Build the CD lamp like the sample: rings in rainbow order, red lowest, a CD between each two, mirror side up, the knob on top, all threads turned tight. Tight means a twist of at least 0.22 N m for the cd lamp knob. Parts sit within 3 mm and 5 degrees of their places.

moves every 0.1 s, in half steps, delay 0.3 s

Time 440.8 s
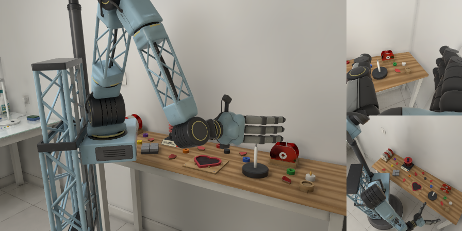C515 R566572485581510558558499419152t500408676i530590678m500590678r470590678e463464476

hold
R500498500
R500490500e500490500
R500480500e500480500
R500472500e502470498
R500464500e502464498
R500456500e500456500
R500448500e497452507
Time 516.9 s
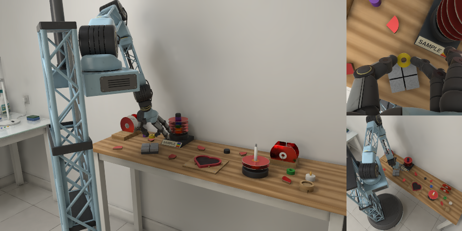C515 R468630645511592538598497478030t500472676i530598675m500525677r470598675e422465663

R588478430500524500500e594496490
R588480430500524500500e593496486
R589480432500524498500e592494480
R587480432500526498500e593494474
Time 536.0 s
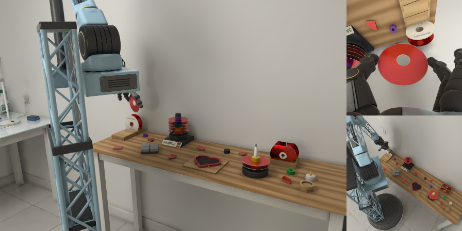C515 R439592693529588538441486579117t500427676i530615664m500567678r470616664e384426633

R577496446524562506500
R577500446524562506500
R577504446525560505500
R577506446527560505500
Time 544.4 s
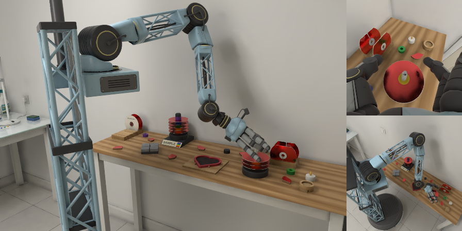C515 R595616554583554488486499401096t500436676i530624658m500556678r470625657e525478620

R527494493498460511500t500509500m500495500
R527494493498460511500t500509500m500495500e530490443
R527496491498462511500t500510500e525494452
R527496493498462513500t500510500e522496457
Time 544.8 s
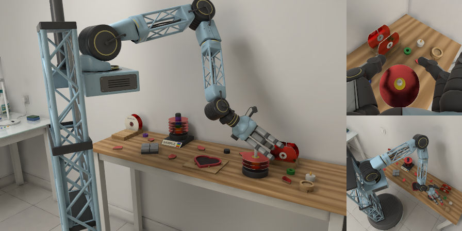C515 R600615554579561509513498401074t500445676i530624658m500542678r470625657e532474608

R527496493496462511500t500502500i500500499m500495499r500498502e522496455
R527496493494462511500t500501500i500501499m500499500r500500501e519498460
R527496495494462509500t500502500e516504466
R526498495494462509500t500502500m500499500e515508471
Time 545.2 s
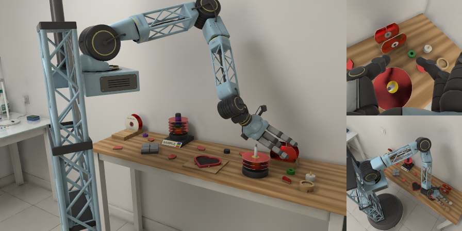C515 R605614553569567528539499408060t500456676i530624658m500539678r470625657e537473598

R526500495494464509500t500505500i500501499m500494499r500498502e514516477
R527500495491464508500t500502500i500502498m500501500r500501499e514516477
R528502497491464508500t500502500i500503497e513522481
R528500497491464508500
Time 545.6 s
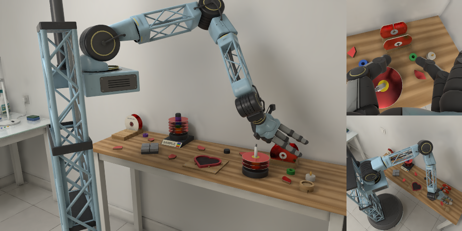C515 R610614552554573542562498422057t500457676i530622659m500537678r470624658e541474591

R526504495491462506500i500504496r500502498
R526504497491462504500
R526508497489464504500i500504496
R524510497489464504500i500503497
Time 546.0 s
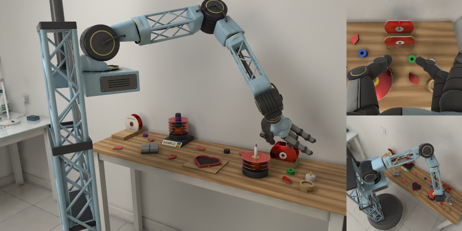C515 R615614551538578549581498441056t500459676i530622660m500538678r470623659e544478587

R524510499489464504500
R522512498488464502500e510544490
R522516500490464500500e507548495
R520524500490464500500i500503497e508552490
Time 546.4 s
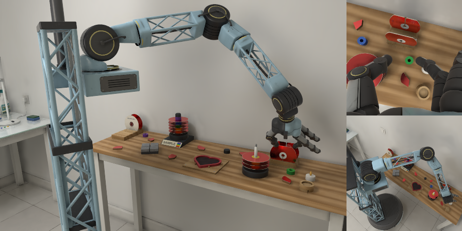C515 R620616550521583551594498465056t500459676i530621660m500538678r470623659e546485583

R522534500490466500500e509554484
R522550498490472500500e510560480
R518558499494482499500i500503497
R510552500
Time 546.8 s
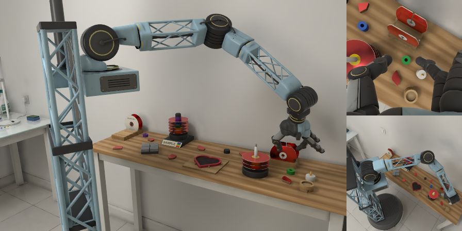C515 R624620550507587548600497491056t500459676i530620661m500538678r470623659e548494581

R502534500i500503497
R500514500i500503497
Ri500503497
Ri500503497
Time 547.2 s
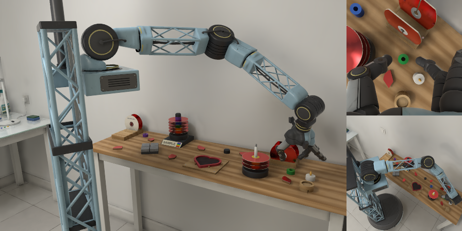C515 R627631550501589546600498503056t500459676i530619662m500538678r470623659e549506577

hold
R500510500t500503500i500508493m500497500r500502498
R500528500t500505500m500495500
R500544498t500505500
R500548498t500501500m500500501
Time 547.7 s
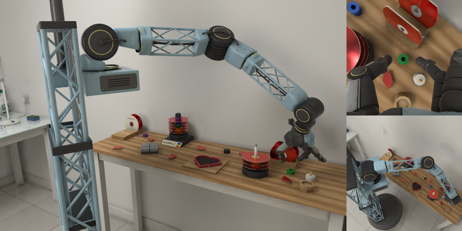C515 R627632550502589546600497503056t500459676i530616664m500538678r470623659e549507577

R500544500t500503499i500503497m500495499r500502498
R500534500t500502500i500504496m500499500r500503497
R500522500i500504496m500498500r500503497
Rt500504499i500503497m500494499r500502498
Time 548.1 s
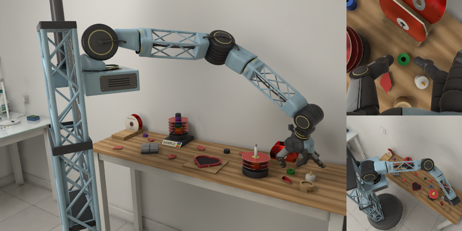C515 R628639550501589546600497502048t500463676i530621661m500534678r470622660e549512574

R500502500t500501500i500505496m500499500r500504497
Ri500503497m500501500r500505496
Rr500504497
Rt500503500i500504496m500497500
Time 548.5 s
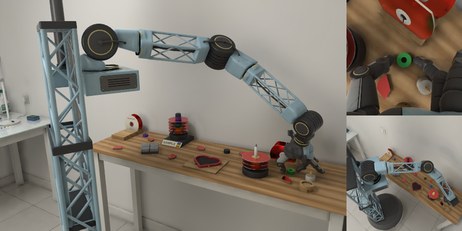C515 R627645550501589546600497503043t500465676i530620662m500531678r470621661e549516573

Rt500504500
Rt500504500m500496500
Rt500504500m500496500
Rt500504500m500496500
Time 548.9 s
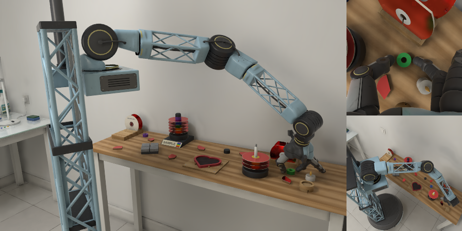C515 R628645550502589546600497502042t500466676i530619662m500531678r470624657e549516573

Rt500501500m500500501
Rt500502500i500504496m500497499r500499501
Rt500504499i500501499m500492498r500494505
Rt500507498i500497502m500488496r500493506
Ri500494504r500492506
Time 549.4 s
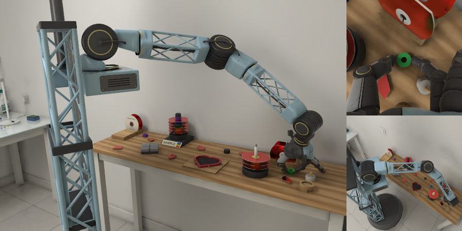C515 R628645550502589546600497502034t500470676i530620662m500527678r470625657e549516573

R500488500t500508498i500494504m500489497r500492506
R500468500i500497502r500492506
R498442500500508500500r500492505
R492420500500520500500i500502498r500492505
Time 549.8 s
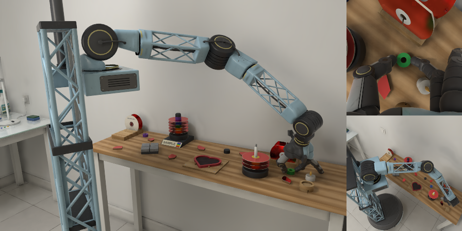C515 R627645550502589546600497502031t500471676i530610669m500525677r470617663e549516573

R488412500500530500500r500492505
R484420499500536502500r500492505
R478432500500538502500r500492504e479428551
R473438499500538502500
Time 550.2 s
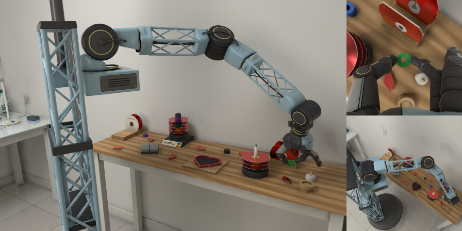C515 R627632549507589545600496493031t500471676i530604673m500525678r470607670e549507577

R465440501500538502500r500495502
R459442498498540500500
R451452497498540500500r500497501
R445460501500540502500
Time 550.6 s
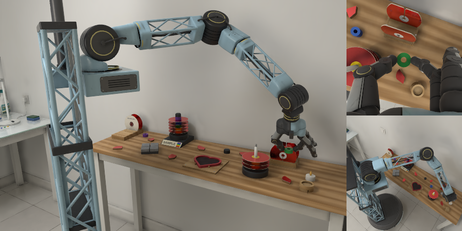C515 R622618549518589542594497466031t500471676i530602674m500525678r470598675e545490587

R441468499500538502500
R436476496500538502500e464456546
R432482497500540502500
R431486501500540500500
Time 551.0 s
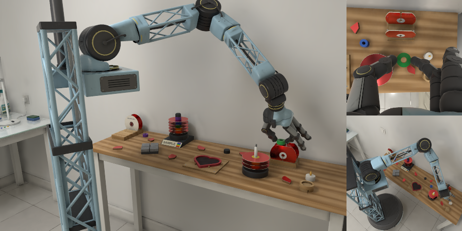C515 R612608549530589535580497440031t500471676i530602674m500525678r470594676e539475596

R427490500498536500500
R418494496498532502500e465470538
R424504497500524502500e474486532
R447514498500512500500e488504521
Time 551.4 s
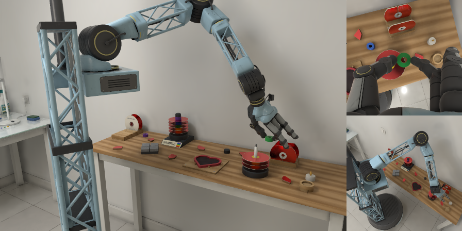C515 R598604548539589525559497419031t500471676i530602674m500525678r470594676e531465605

R471518499
R490510500500500502500
hold
hold
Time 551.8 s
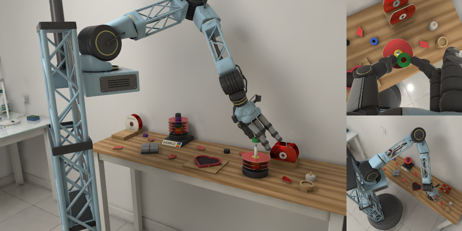C515 R585605548542589519547496412031t500471676i530602674m500525678r470594676e526462612

hold
R509502515
R516506529
R517510533
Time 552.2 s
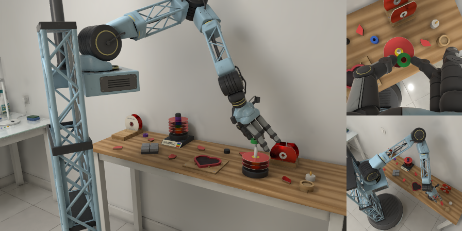C515 R584606548541589519547497412031t500471676i530602674m500525678r470594676e526463612

R513514524e495514515
R507520513
R503524504
R500528500
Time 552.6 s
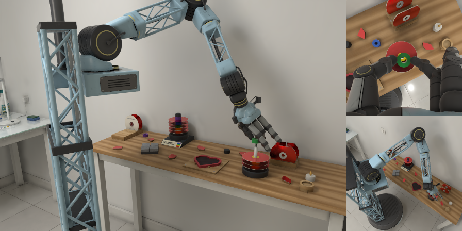C515 R587608553541589519547497412031t500471676i530602674m500525678r470594676e525463613

R500528500
R500534500e507536507
R500540498
R498544500
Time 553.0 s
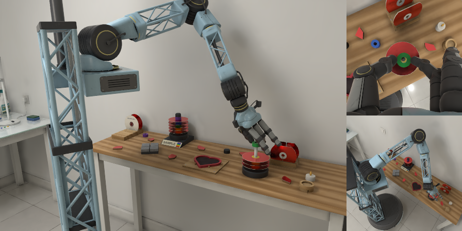C515 R587613554541589519547497412031t500471676i530602674m500525678r470594676e526467614

R500538500
R500530500
R500522498e503524506
Re501516504
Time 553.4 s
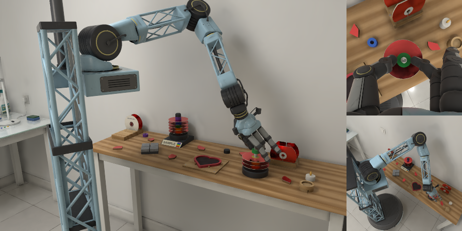C515 R587621554541589519547497412031t500471676i530602674m500525678r470594676e528474615

R498504500
hold
hold
Rt500506499i500505497m500492498
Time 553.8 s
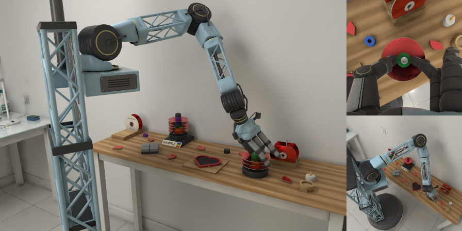C515 R587625554541589519547497412031t500471676i530602674m500525678r470594676e529479615

Rt500502499i500502499m500497499
Rt500499500i500500501m500501500
hold
Rt500499500
Rt500499500m500501500
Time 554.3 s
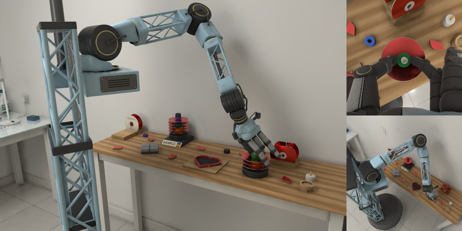C515 R587625554541589519547497412033t500470676i530603673m500526678r470594676e529479615

Rt500497500i500503498m500503500r500506498
Rm500503500
Ri500508495r500510495
Rt500499500i500514491r500515491
Ri500513490r500516490
Ri500511492r500516489e510476478
Ri500509492r500511491e518458458
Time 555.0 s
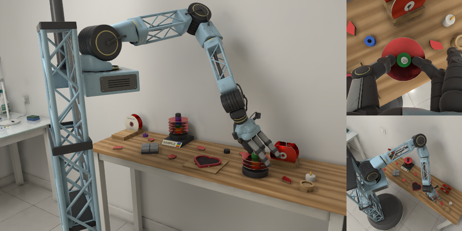C515 R587625554541589519547497412039t500467676i530605672m500530678r470601673e529479615

Re522450445
Ri500504497r500503497e521452443
Rr500503498e519454443
Rr500503498e519456439
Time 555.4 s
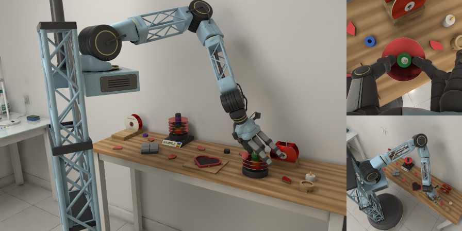C515 R587625554541589519547497412040t500467676i530619662m500530678r470619662e531475611

Rr500505496e518460437
Rr500503497e516462438
Re514464438
R500500500e514468436
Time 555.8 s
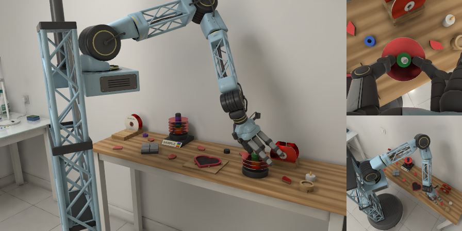C515 R587625554542589519547497412040t500467676i530624657m500530678r470621660e535466599

Re512470437
Re512474437
R500498500e510476437
Re508478439
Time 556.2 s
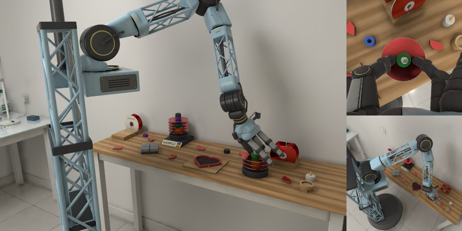C515 R587625554541589519547497412040t500467676i530624658m500530678r470624657e538459586

Ri500500499e508482437
Ri500501499e507482440
Ri500501499e507486440
Re505488442
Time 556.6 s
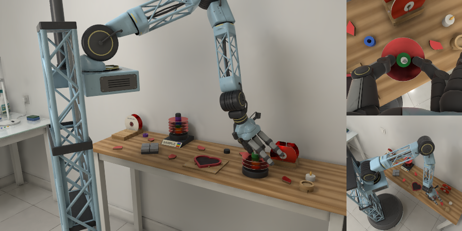C515 R587625554541589519547497412040t500467676i530624658m500530678r470624657e540454574

Re503488442
Re503490442
Re503492444
R500500498e502494447
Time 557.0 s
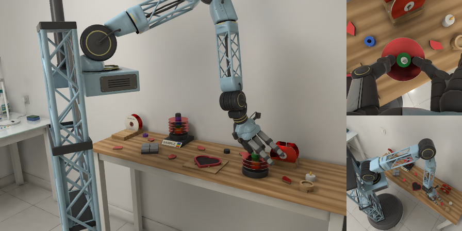C515 R587625554541589519547497412040t500467676i530625657m500530678r470624657e541451562

Re502496449
Re500496449
Re500498449
R500490500t500497500m500504500e496490458
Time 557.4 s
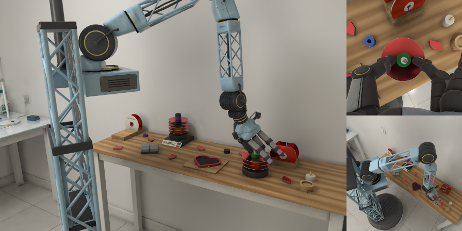C515 R587625554541589519547497412040t500467676i530625657m500530678r470624657e542449552

R500470500t500494500m500507500e486472472
R498444502t500491500m500510500
R493418507498498500500t500489500m500511500
R489398516498492498500t500488500m500511500
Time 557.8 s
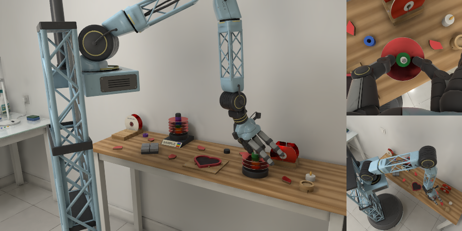C515 R587625554541589519547497412041t500466676i530625657m500531678r470624657e541448542

R479394527495484497500t500488500m500511500
R471400540491476496500t500488500m500512500
R462410556487466494500t500488500m500512500
R454426568484458493500t500487500m500512500e437432563
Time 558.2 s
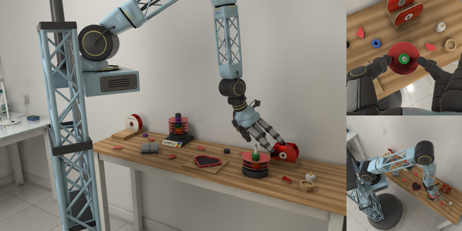C515 R586609556541589519549496413064t500456676i530625657m500543678r470624657e533434541

R451444571484454491500t500487500m500511500
R451460571484452491500t500487500m500511500
R452474568484452491500t500487500m500511500
R452482568484452489500t500486500m500511500
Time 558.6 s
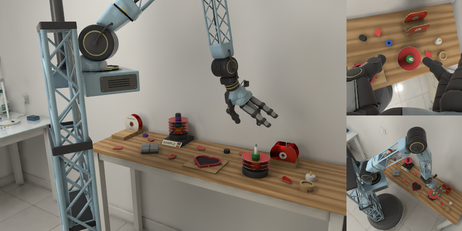C515 R579590566541589521567486427093t500442676i530625657m500558678r470624657e520417549

R450488569482452489500m500508500
R451492571482454489500
R450496569484454489500t500498499
R452500568484452489500t500500499e465500582
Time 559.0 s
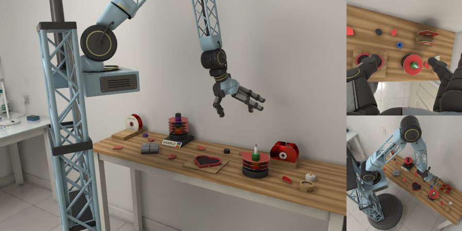C515 R568584580540588524586473457122t500426676i530625657m500571679r470624657e511410564

R450504569484452489500e463504583
R451508571484452489500e461506581
R451508571484454489500e460508577
R450508569486454489500e456508576
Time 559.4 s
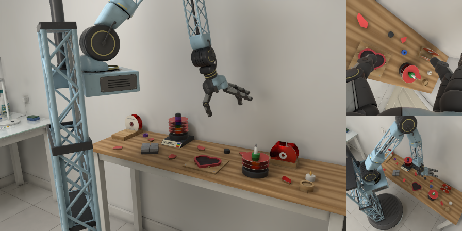C515 R558582595538588527592462492130t500422676i530625657m500575679r470624657e503409581

R448508567486452489500
R446508568485452487500
R448506567485452487500
R448508565485454487500
